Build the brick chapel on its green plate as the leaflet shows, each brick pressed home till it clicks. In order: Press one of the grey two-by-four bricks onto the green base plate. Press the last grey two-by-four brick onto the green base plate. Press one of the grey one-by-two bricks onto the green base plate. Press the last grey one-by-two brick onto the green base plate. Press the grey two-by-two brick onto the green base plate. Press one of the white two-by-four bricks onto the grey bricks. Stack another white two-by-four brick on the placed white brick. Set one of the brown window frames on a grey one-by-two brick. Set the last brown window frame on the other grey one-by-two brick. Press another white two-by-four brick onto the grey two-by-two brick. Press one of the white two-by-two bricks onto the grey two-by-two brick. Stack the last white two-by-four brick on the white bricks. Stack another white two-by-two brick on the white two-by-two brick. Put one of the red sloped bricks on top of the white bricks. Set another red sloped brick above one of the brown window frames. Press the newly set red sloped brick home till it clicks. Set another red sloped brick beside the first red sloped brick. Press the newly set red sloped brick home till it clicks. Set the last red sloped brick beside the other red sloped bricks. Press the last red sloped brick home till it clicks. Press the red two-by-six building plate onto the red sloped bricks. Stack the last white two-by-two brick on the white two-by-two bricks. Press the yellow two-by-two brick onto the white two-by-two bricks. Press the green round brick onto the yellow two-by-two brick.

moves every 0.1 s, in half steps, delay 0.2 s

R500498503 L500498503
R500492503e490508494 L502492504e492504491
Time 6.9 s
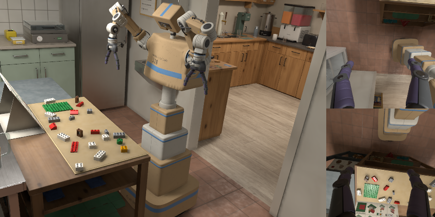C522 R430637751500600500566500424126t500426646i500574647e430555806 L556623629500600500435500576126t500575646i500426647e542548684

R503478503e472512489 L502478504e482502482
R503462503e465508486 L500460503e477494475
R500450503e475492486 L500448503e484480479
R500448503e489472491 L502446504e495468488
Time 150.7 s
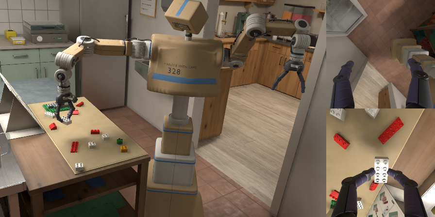C522 R393674610500600500443500418024t500480645i500522646e408589659 L669610614500600500400500502126t500575646i500426647e619540634

R501496501
hold
hold
hold
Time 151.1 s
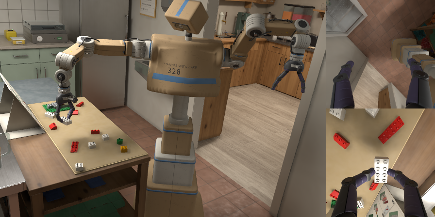C522 R393674610500600501443500418024t500480645i500522646e408589658 L669610614500600500400500502126t500575646i500426647e619540634

hold
R504496502
R506496500
hold
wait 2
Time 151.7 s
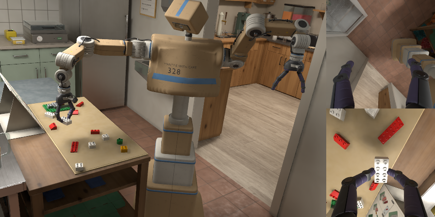C522 R393674610500600501443500418024t500480645i500522646e408589658 L669610614500600500400500502126t500575646i500426647e619540634

B498498497
B492492487
B484484474
B476476462
B468469450
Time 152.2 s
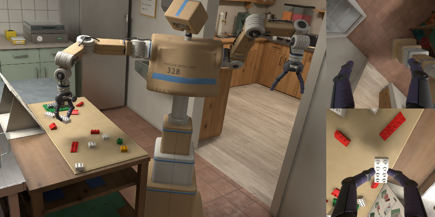C522 R390674615499600501441500419024t500480645i500522646e407589662 L666610612500600500400500505126t500575646i500426647e617540635

R496500507499500499500 B464465443
R500498503 B461463439
B461463440
B463464442
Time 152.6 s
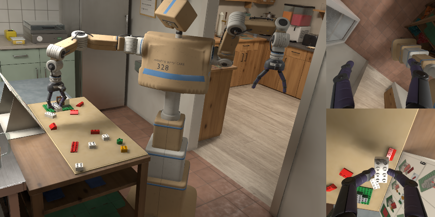C522 R367674653500600500430500429024t500480645i500522646e392589694 L640610611500600500402500519126t500575646i500426647e597540638

B469470451
B475476461
B483483474
B493492488
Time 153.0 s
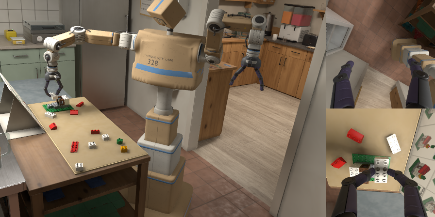C522 R351674696500600500420500440024t500480645i500522646e382589732 L613610612500600500406500534126t500575646i500426647e576540646

hold
hold
hold
hold
